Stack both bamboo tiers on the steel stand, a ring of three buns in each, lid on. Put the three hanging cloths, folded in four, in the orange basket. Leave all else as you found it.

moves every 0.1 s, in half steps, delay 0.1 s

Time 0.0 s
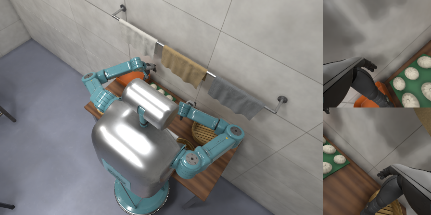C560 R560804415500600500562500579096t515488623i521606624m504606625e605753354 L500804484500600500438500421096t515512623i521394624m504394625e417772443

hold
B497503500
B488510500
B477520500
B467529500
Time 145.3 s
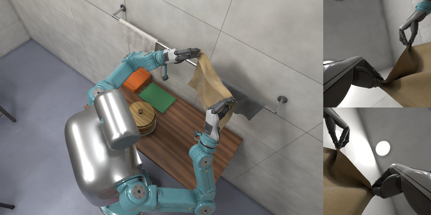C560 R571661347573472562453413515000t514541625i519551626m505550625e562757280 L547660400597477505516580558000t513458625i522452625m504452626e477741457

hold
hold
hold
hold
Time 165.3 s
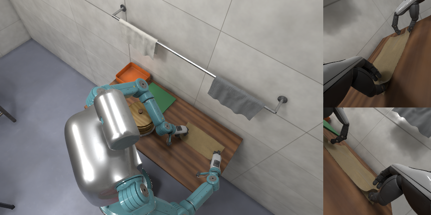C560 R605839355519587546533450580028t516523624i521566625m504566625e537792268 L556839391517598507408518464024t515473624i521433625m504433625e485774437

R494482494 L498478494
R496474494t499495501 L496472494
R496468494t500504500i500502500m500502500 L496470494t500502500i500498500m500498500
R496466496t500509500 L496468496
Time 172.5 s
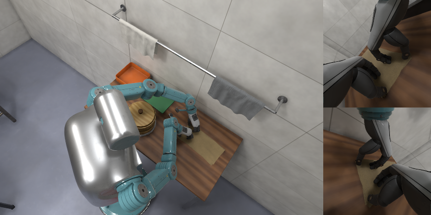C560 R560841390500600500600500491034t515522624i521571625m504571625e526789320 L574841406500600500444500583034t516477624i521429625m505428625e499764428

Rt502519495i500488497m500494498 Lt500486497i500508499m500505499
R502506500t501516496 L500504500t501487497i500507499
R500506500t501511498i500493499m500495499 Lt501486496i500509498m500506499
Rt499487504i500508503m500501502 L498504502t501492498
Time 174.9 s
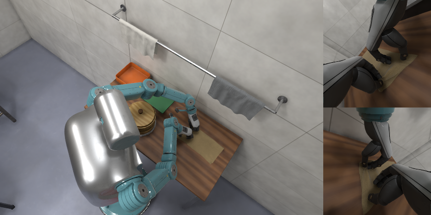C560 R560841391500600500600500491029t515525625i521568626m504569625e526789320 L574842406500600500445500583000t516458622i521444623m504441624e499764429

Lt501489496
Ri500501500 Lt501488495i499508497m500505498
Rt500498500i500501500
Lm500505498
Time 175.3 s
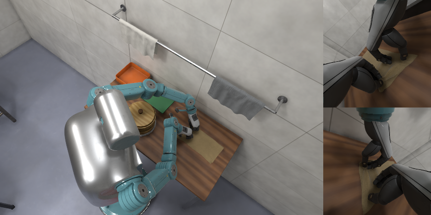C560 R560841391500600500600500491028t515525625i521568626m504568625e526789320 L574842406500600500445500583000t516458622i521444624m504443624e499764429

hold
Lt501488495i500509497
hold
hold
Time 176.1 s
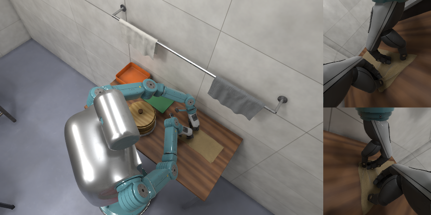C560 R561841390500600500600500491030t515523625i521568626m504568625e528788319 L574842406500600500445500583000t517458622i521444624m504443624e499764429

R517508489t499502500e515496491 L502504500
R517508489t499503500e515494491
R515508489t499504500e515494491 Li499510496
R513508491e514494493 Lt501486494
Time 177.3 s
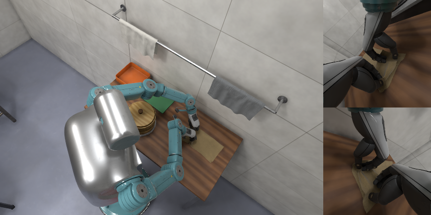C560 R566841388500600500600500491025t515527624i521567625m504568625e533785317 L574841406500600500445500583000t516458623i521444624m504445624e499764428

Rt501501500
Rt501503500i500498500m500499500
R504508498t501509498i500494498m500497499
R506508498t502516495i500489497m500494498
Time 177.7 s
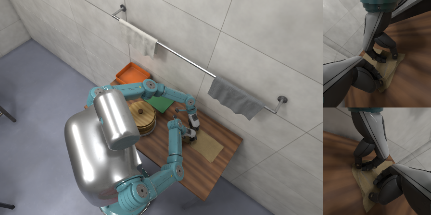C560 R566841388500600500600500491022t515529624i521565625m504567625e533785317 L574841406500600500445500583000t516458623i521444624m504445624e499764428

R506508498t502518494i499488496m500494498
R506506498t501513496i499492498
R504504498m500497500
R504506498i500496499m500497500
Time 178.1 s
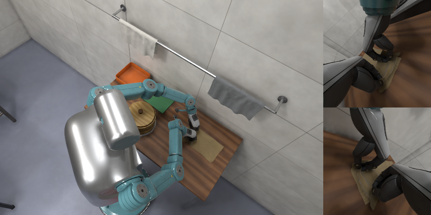C560 R567842388500600500600500491000t517545620i520556623m504560623e533785317 L574841406500600500445500583000t516458623i521444624m504445624e499764428

R504508498t500504499i500495499m500497500
R504508498t500505499i500495499m500497500
R504506498i500495499
R504508498t500507498i500495499m500497500
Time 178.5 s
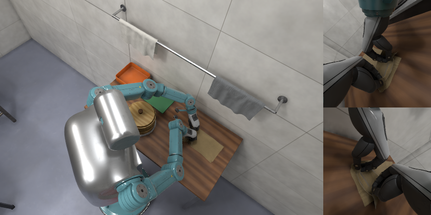C560 R568842388500600500600500491000t517545620i521554623m504557623e534785317 L574841406500600500445500583000t516458623i521444624m504445624e499764428

R504508498i500494499
R504508498t501508497i500494498m500497500
Rt501509497
R504508498i500494498m500498500
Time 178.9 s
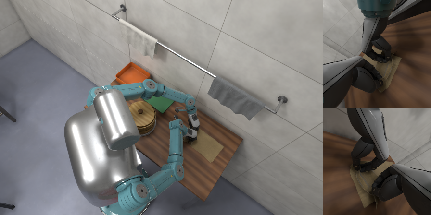C560 R568842388500600500600500491000t516544621i521553623m504555623e534784317 L574841406500600500445500583000t516458623i521444624m504445624e499764428

hold
Rt501510497i499493498m500498500
Rt501510496
Rt501511496i499492497m500498499
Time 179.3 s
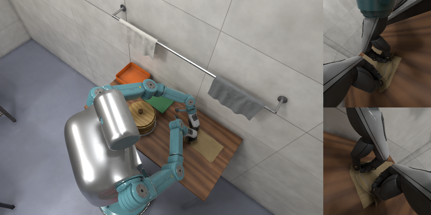C560 R568842388500600500600500491000t516544622i521553624m504554623e534784317 L574841406500600500445500583000t516458623i521444624m504445624e499764428

Rm500497499
hold
hold
R504502496t502512495i500491497
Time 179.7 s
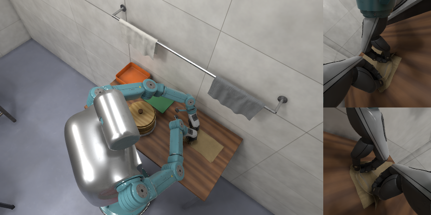C560 R568842388500600500600500491000t515544622i521553624m504553623e534784317 L574841406500600500445500583000t516458623i521444624m504445624e499764428

R508496496e510492497
R512494499500504506500e514484503
R516494503501508510500m501497499e515480509
R518496503501510514500e515476513
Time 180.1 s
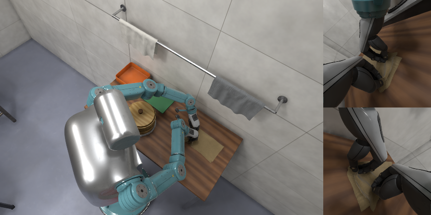C560 R571841387495600500599505487000t515547621i522553624m504552623e536782318 L574842406500600500445500583000t516458623i521444624m504445624e499764428

R518498503503510516500i498490496e515474513
R516502503503508514500e513476511
R514504501501506510500e509482509
R510508501t503510496e504488508
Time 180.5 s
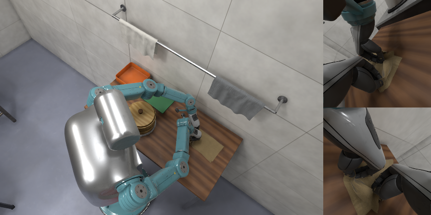C560 R574841388486599502597514482000t514547621i521553625m505551623e539777321 L574842406500600500445500583000t516458623i521444624m504445624e499764429

R506510500e502492504
R502508500t503505498i500493497m499500500e502494502
R498508500t502496502i500501500m500504502e502496500
R494506500t501489503i501506501m500507502e502498500
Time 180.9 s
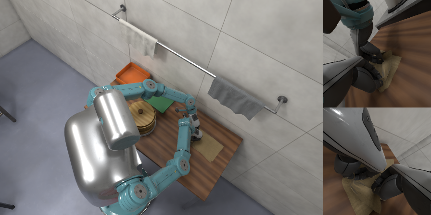C560 R574842388487599502597513482000t514544622i521553624m504553624e540775321 L574841406500600500445500583000t516458623i521444624m504445624e499764428

R492506502t502489503i500507502e502496500
R492506502t502486502i500511501m500509501e502494500
R492506500i500509501m500506501e504496500
R494506500t500493500i501513501m500510501e504498498
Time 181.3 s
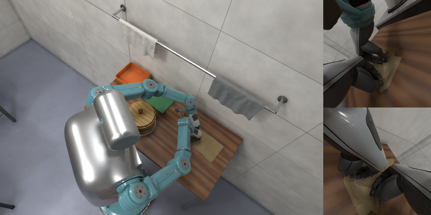C560 R572841388487599502598513482013t516531624i521559624m504560624e541774321 L574841406500600500445500583000t516458623i521444624m504445624e499764428

R494506500t500499500e502498500
R494506500t500497500i501514501m500511501e500498500
R496506500m499510501
R496506500t500495500i500514501m499511501
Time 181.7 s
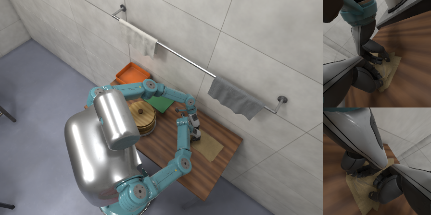C560 R571841389487599502598513482025t516528624i521568624m504568624e541773322 L574841406500600500445500583000t516458622i521444624m504445624e499764428

R494506498i500512501m500509501
R494508498t500495500i500512501m500510501
R496508498t500495500i501511501m500508501
R496508498t500495500i501511501m500508501
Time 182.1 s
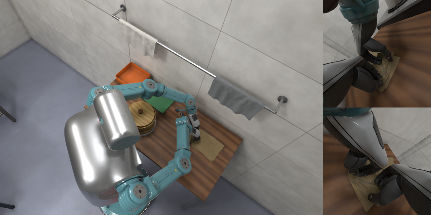C560 R570841389487599502598513482040t515522624i521577625m504577625e541773322 L574841406500600500445500583000t516458622i521444624m504445624e499764428

R496508498t500495500i501510501m500508501
R496508498t500496500i501510500m500507501
R496510498t500495500i500510500m500507501
R496510498t500496500
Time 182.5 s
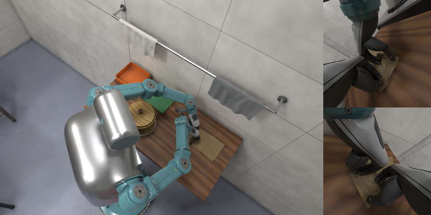C560 R569840389487599502598513482050t515517624i521582625m504582625e541773322 L574841406500600500445500583000t516458622i521444624m504445624e499764428

R494510498t500495500i500509500m500507501
R494510498t500496500
R494510498t500495500i501508500m500506501
Rt500497500i501506500
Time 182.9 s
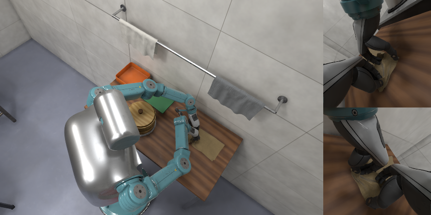C560 R567840390488599502598512482061t515511624i521588625m504587625e540774322 L574841406500600500445500583000t516458622i521444624m504445624e499764428

R498510496i500504500m500503501
R498510496i500502500m500502501
Ri500501500m500500501
Ri500499500
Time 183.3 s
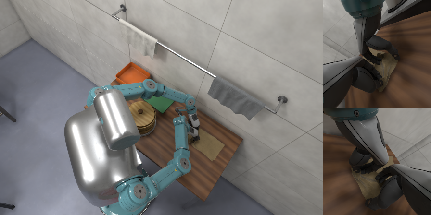C560 R567840390488599502598512482062t515511624i521589626m504587625e540774322 L574841406500600500445500583000t516458623i521444624m504445624e499764428

Rm500499501
Ri500498500m500498501
Ri500497500
R498510498500502500500m500498501
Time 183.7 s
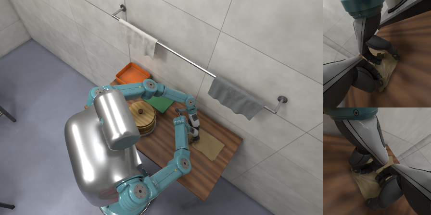C560 R568840389488599502598512482061t515511624i521586625m504586625e540774322 L574841406500600500445500583000t516458623i521444624m504445624e499764428

R498512498500502496500i499500500m499500500
R498512498500502494500t500505500i500497500m500498500
R498512498498502494500t500501500i500498500m500498500
R500512498498504494500t500504500i500497500
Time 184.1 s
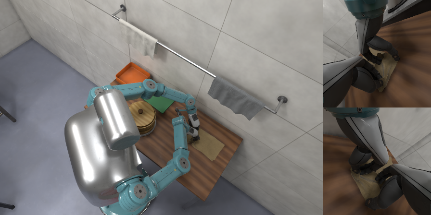C560 R568841389493600501598507481056t515513624i521584625m504584625e539774322 L574841406500600500445500583000t516458623i521444624m504445624e499764429

R500512498498504494500t500498500i500499500
R500512498498502494500i500499500
R498512498498502494500t500498500m500499501
R500510498500502496500
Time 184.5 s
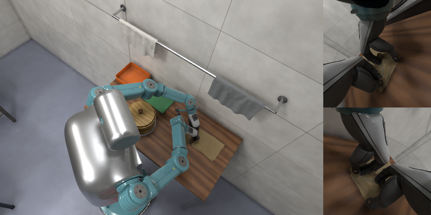C560 R568842390499600500598501479055t515512624i521582625m504582625e538775324 L574841406500600500445500583000t516458623i521444624m504445624e499764428

R500510498i499500500m499500501
hold
Rm499501501
Rm500502501
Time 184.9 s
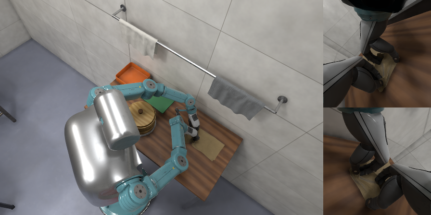C560 R569842390501600500598499479055t515511624i521581625m504581625e538775324 L574841406500600500445500583000t516458623i521444624m504445624e499764428

Ri500501500
hold
hold
Rm499503501
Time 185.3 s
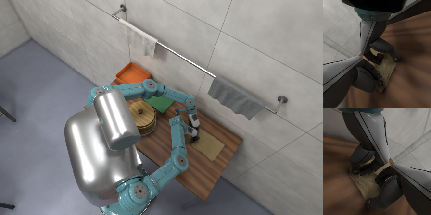C560 R569842390501600500598499479055t515511624i521582625m504581625e538775324 L574841406500600500445500583000t516458623i521444624m504445624e499764428

R498508498
hold
Ri500501501
Rm500503502
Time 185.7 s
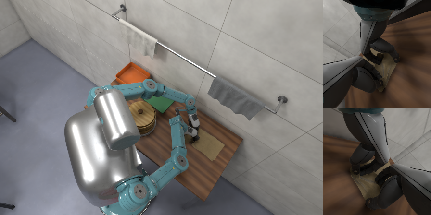C560 R568842390501600500598499479056t515511624i521582625m504582625e537775324 L574841406500600500445500583000t516458623i521444624m504445624e499764428

Ri501501500
R500510496
hold
hold
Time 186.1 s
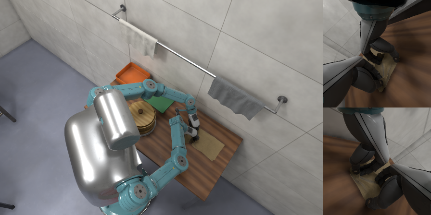C560 R568841390501600500598499479056t515511624i522583625m504582625e537775324 L574841406500600500445500583000t516458623i521444624m504445624e499764428

R500510498500500500500i499500500m500503501
R500510498498500498500
R500510496498500496500
Ri500499500
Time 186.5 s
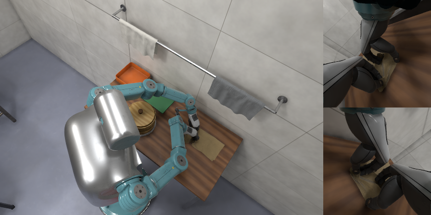C560 R568841390503600499598497479057t515511624i521583625m504583626e537775325 L574841406500600500445500583000t516458623i521444624m504445624e499764428

R502510496
R502508498
Rm500501500
hold
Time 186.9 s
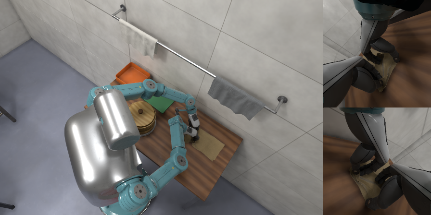C560 R568841390503600499598497479057t515511624i521582625m504583626e537775325 L574841406500600500445500583000t516458623i521444624m504445624e499764428

hold
Rm500501500
hold
Rm500501499
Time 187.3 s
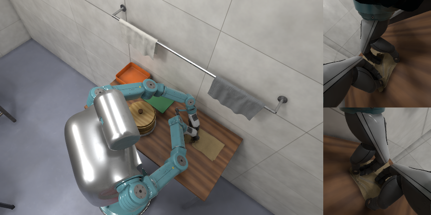C560 R568841390503600499598497479057t515511624i521582625m504583626e537775325 L574841406500600500445500583000t516458623i521444624m504445624e499764428

hold
Rm500500499
Rm500499500
Rt500501500
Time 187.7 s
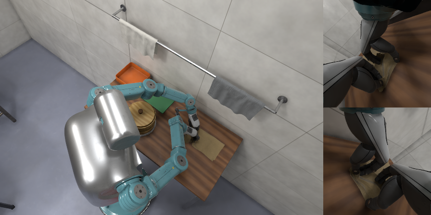C560 R568841390502600499598498479057t515511624i521582625m504583625e537775324 L574841406500600500445500583000t516458623i521444624m504445624e499764428

hold
Rt500502500i500499500
R502506498500502500500t500509500i500494500m500498500
R504508496t501517498i500490499m500495499
